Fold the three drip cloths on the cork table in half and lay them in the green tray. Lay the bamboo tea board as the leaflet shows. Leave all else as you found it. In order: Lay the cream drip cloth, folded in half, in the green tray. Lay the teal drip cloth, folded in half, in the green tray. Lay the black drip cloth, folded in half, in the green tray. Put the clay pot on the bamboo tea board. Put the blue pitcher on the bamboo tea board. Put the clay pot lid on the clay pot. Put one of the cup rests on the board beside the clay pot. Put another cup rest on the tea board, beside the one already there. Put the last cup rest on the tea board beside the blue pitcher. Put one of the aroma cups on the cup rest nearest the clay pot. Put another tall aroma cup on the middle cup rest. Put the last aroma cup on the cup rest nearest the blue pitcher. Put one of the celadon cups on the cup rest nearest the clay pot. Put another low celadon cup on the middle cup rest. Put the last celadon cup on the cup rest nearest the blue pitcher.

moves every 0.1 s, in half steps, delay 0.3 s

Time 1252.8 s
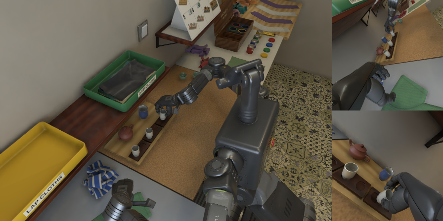C546 R497737476488599510411485542026t515528624i521567625m504571625r487564621l472567609e570697527 L466726356499599510508510401046t515484624i521423625m504422625r487422622l472420609e526673279

hold
hold
hold
hold
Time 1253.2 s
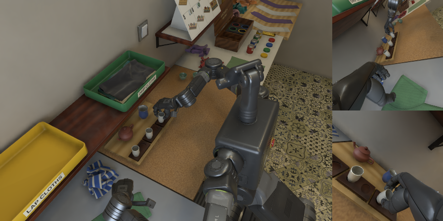C546 R495737473487599510410484541026t515528624i521567625m504571625r487564621l472567609e567698526 L466726356499599510508510401046t515484624i521423625m504422625r487422622l472420609e526674279

hold
R503496502
hold
hold
R502498501
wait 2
R502500501504500498500
R502502501508500496500
R502504501508500496500
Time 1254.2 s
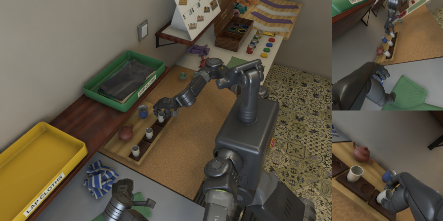C546 R495737474487599509410484541026t515528624i521567625m504571625r487564621l472567609e567697526 L466726356499599510508510401046t515484624i521423625m504422625r487422622l472420609e526674279

R502506501t502512497i499493498
R502506501
R503506500
R503506500
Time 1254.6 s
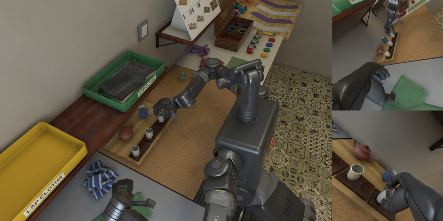C546 R495738474489598514410485541026t515528624i521567625m504571625r487564621l472567609e566697525 L466726356499599510508510401046t515484624i521423625m504422625r487422622l472420609e526674279

R503506500
hold
hold
hold
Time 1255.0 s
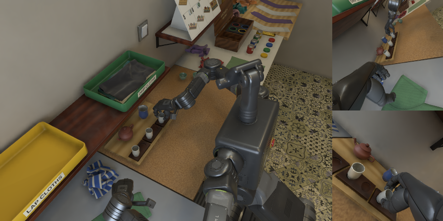C546 R495740474489598514410485541026t516527624i521567625m504571625r487564621l472567609e566698525 L466726356499599510508510401046t515484624i521423625m504422625r487422622l472420609e526674279

Rt500506499i499497499m500497499
Rt500499500i500499500m500499500
Ri500501500m500501500r500501500l500501500
Rt500499500i500501500m500502500r500502500l500502500
Rm500501500r500501500l500501500
Rt500499500i500501500m500501500r500502500l500502500
Rt500497500i500503500m500502500r500503500l500503500
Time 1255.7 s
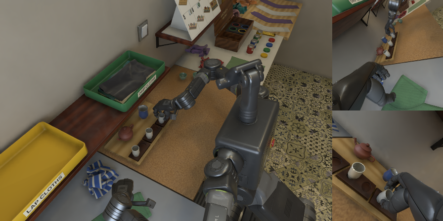C546 R495740474489598514410485541029t516526624i521568625m504572625r487565621l472567609e566698525 L466726356499599510508510401046t515484624i521423625m504422625r487422622l472420609e526674279

hold
Rr500503500l500503500
Rt500497500i500501500m500499500r500505500l500505500
R502496501t499495500i500504500m500501500r500507500l500507500
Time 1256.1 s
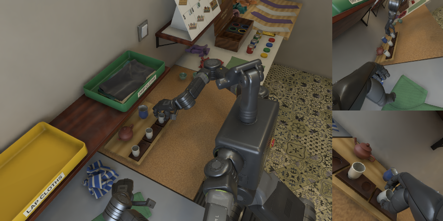C546 R495740474489598514410485541033t516524624i521570625m503574625r487568621l472570609e566698525 L466726356499599510508510401046t515484624i521423625m504422625r487422622l472420609e526674279

Rr500506500
hold
hold
Rt500497500i500503500m501502500r500503500l500502500
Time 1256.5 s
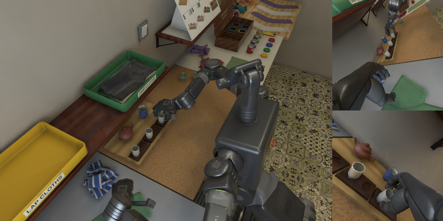C546 R495740474489598514410485541039t516520624i521573625m503575625r487574621l472576609e566698525 L466726356499599510508510401046t515484624i521423625m504422625r487422622l472420609e526674279

Rr500502500
Rl500502500
hold
hold
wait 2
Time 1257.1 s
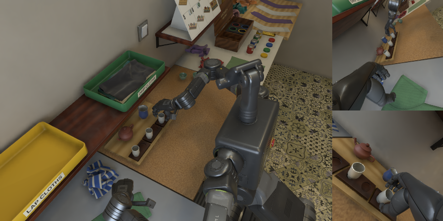C546 R495740474489598514410485541047t515516624i521578625m504578625r487578621l472580609e566698525 L466726356499599510508510401046t515484624i521423625m504422625r487422622l472420609e526674279

hold
R502480501r500501500
R503464502t500498500i500501500m500501500r500502500l500502500
R508458509
R516468519498500499500t500498500i500502500m500502500r500502500l500502500
R528478539497500498500
R541486556494498498500t500498500i500502500m500502500r500502500l500502500e575484534
R550492567
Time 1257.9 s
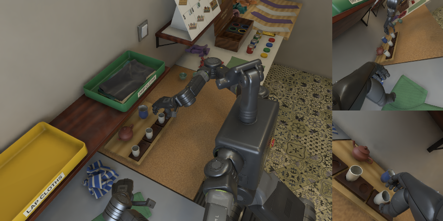C546 R496735474489598514410484541049t515515624i521578625m504579625r487579621l472582609e566696525 L466726356499599510508510401046t515484624i521423625m504422625r487422622l472420609e526674279

R553494572497498498500t500498500i500502500m500502500r500502500l500502500
R550498567497498498500
R545498564497498498500t500498500i500502500m500502500r500502500
R543502562497498498500t500499500
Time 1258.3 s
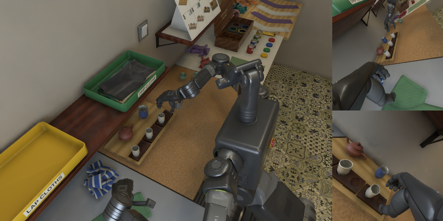C546 R502732484490599511410487541053t515513624i521580625m504581625r487581621l472584609e579693531 L466726356499599510508510401046t515484624i521423625m504422625r487422622l472420609e526673279

R543504562497498498500t500498500i500502500l501501500
R544506561494498498500t500499500m500501500
R544508561t500498500m500502500r500501500l500502500
R542508561497498498500t500499500
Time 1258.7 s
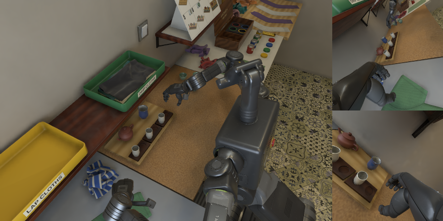C546 R511732496492599509409489539056t515511624i521582625m504583625r487583621l472585609e598692535 L466726356499599510508510401046t515484624i521423625m504422625r487422622l472420609e526673279

R540508560497498498500t500499500i500501500r500502500
R542510561497498498500t500499500
R543512560497498498500t500498500i500502500m500501500r500502500l500501500
R543512560497498498500
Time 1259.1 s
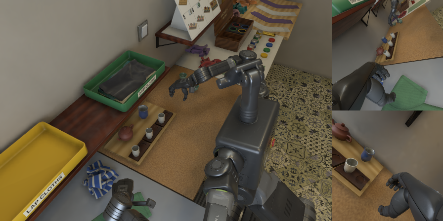C546 R520733508493600506408491538059t515510624i521584625m504584625r487584621l472587609e615691535 L466726356499599510508510401046t515484624i521423625m504422625r487422622l472420609e526673279

R542510561496498499500m500502500l500501500
R542512561497498498500
R542512561498498499500t500499500i500501500r500501500l501501500
R541512558498498499500
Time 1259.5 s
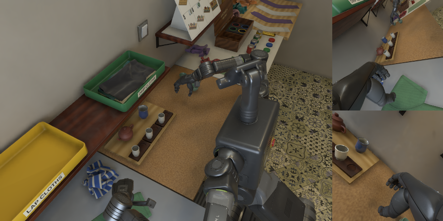C546 R528736520495600504407494537062t515508624i521585625m504585625r487586621l472588609e629689532 L466726356499599510508510401046t515484624i521423625m504422625r487422622l472420609e526673279

R541514558t500499500i500501500m500501500
R540514557
R541516558501498498500t500499500i500501500r500501500l500501500
R538516553
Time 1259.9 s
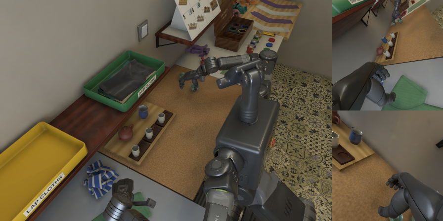C546 R536738532496600502407495536064t515507624i521586625m504586625r487587621l473589609e640687528 L466726356499599510508510401046t515484624i521423625m504422625r487422622l472420609e526673279

R532514544
R523510532498500499500
R516506525
R508502513
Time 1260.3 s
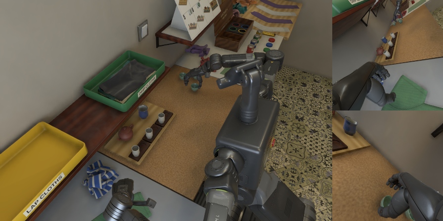C546 R544741543496600502406496535065t515507624i521587625m504587625r487588621l473590609e646685525 L466726356499599510508510401046t515484624i521423625m504422625r487422622l472420609e526673279

hold
hold
hold
hold
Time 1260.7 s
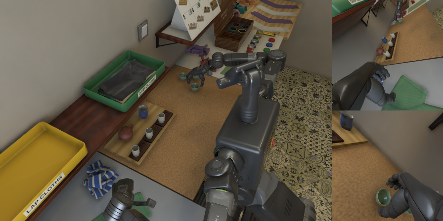C546 R548743548497600501406497535065t515507624i521587625m504587625r487588621l473590609e648684524 L466726356499599510508510401046t515484624i521423625m504422625r487422622l472420609e526673279

hold
hold
R497500498
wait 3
R499502502
R499506502
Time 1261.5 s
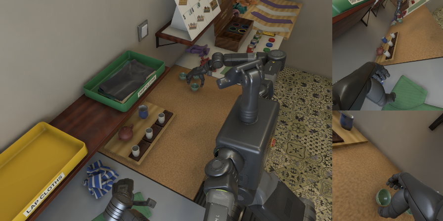C546 R547743547497600501406496535065t515506624i521587625m504587625r487588621l473590609e648684524 L466726356499599510508510401046t515484624i521423625m504422625r487422622l472420609e526673279

R500512500
R500514500t500501500i500499500m500499500r500499500l500499500
R500516500
R500518500
R500516500
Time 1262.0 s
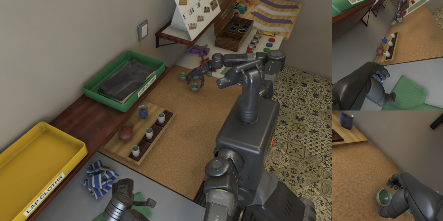C546 R547745548497600501406496535065t515507624i521587625m504587625r487588621l473590609e647684524 L466726356499599510508510401046t515484624i521423625m504422625r487422622l472420609e526673279

R499512502
R499508502
R500506500
hold
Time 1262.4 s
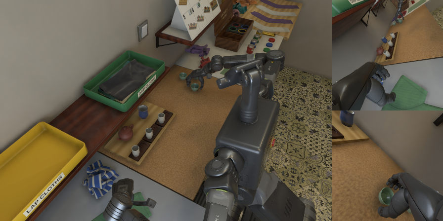C546 R547748548497600501406497535064t515507624i521586625m504586625r487587621l473589609e647685524 L466726356499599510508510401046t515484624i521423625m504422625r487422622l472420609e526673279

R500500500
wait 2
Rt500501500i500498500r500497500l500497500
Rt500506500i500496500m500498500
Rt500502500i500497500
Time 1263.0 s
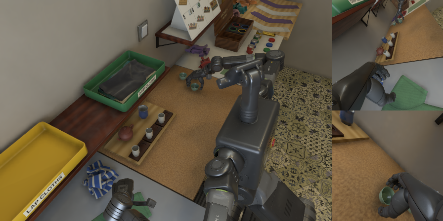C546 R547749548497600501406496535064t515507624i521586625m504586625r487587621l473589609e646685525 L466726356499599510508510401046t515484624i521423625m504422625r487422622l472420609e526673279

Rt500503500i500497500
Rt500507500i500495500m500497500r500497500l500497500
Rt500503500i500497500m500496500
Rt500504500i500497500m500498500
Rt500499500i500501500m500498500
Rt500502500i500498500m500496500r500496500l500497500
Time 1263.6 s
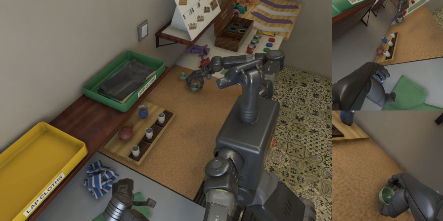C546 R547749548497600501406496535055t515512624i521581625m504584625r487584621l473585609e646685525 L466726356499599510508510401046t515484624i521423625m504422625r487422622l472420609e526673279

Rt500503500m500499500
Rt500501500m500498500r500498500
Rt500503500i500499500r500499500
Rt500507499i500496500m500497500r500497500l500497500
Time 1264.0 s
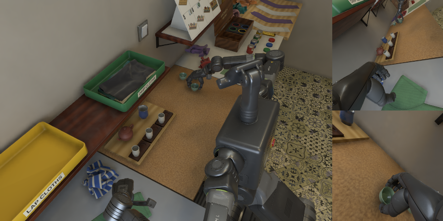C546 R547749548497600501406496535049t515515625i521579625m504580625r487580621l473581609e646685525 L466726356499599510508510401046t515484624i521423625m504422625r487422622l472420609e526673279

Rt500502500i500497500m500496500
Rt500503499i500499500m500499499r500495500l500496500
Rt500508499i500497500m500497499l500497500
Rt501514497i499495499m500497499
Rt501513498i499494499
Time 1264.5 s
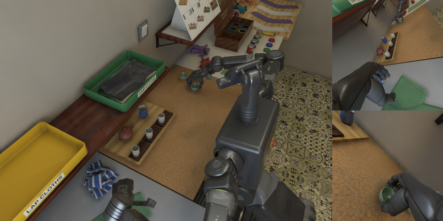C546 R547749548497600501406496535043t515519624i521576625m504578626r487576621l473578609e646685525 L466726356499599510508510401046t515484624i521423625m504422625r487422622l472420609e526673279

Rt501513498i500492499m500494499r500498500l500498500
Ri500492499
Rt500512498
Rt500511498i499493499
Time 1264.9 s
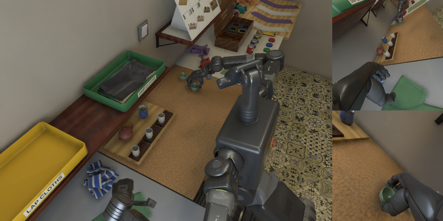C546 R547749548497600501406496535041t515521624i521576625m504579625r487573621l473575609e646685525 L466726356499599510508510401046t515484624i521423625m504422625r487422622l472420609e526673279

Rt500510498i500495499m500495499
Rt500508499
Rm500496500
Rt500508499i500496500
Rt500508499
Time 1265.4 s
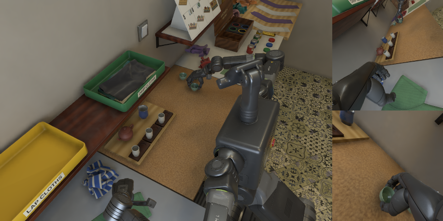C546 R547749548497600501406496535041t515520624i521575625m504578625r487571621l473573609e646685525 L466726356499599510508510401046t515484624i521423625m504422625r487422622l472420609e526673279

Rt500507499i499497500
Rt500506499
R498496499t500504499i499498499m500497499
R495474494i500498500
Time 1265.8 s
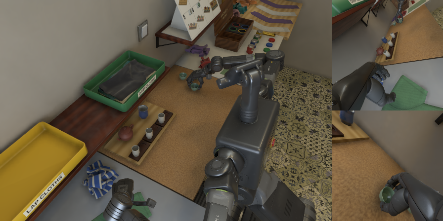C546 R547749548497600501406496535041t515520624i521575625m504578626r487571621l473573609e646685525 L466726356499599510508510401046t515484624i521423625m504422625r487422622l472420609e526673279

R488450486t500504500
R481444476t500508499i500497500
R473454462t500510498i500496499
R466466449t500510498i500495499m501496499l500499500
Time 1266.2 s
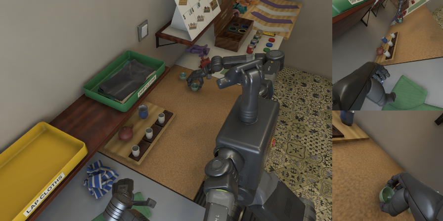C546 R547748547497600501406497535042t515519624i521575625m504577625r487571621l473573609e647685525 L466726356499599510508510401046t515484624i521423625m504422625r487422622l472420609e526673279

R457470440t500508499i500496499r500499500
R455474434
R453478432t500509499i500495500
R453480432e449508524
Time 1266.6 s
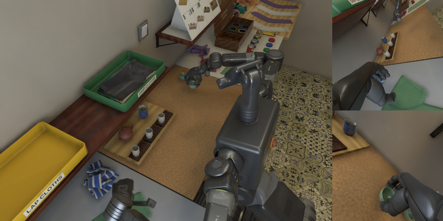C546 R542739541497600501406496535041t515520624i521575625m504578625r487571621l473573609e645685526 L466726356499599510508510401046t515484624i521423625m504422625r487422622l472420609e526673279

R455482434e443504522
R455482436t500508499i499496499m500496500
R458484439t500506499i499497499m500497500
R458484439t500504500i499498500
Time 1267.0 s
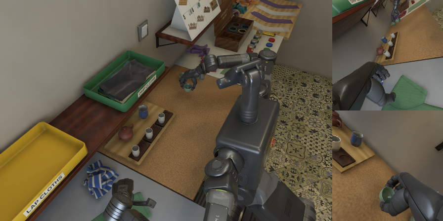C546 R533734527497600501406497535041t515520624i521575625m504578625r487571621l473572609e636688530 L466726356499599510508510401046t515484624i521423625m504422625r487422622l472420609e526673279

R458484439i500499500
R458486439t501504500
R458486439t501503500
R460488437m500498500
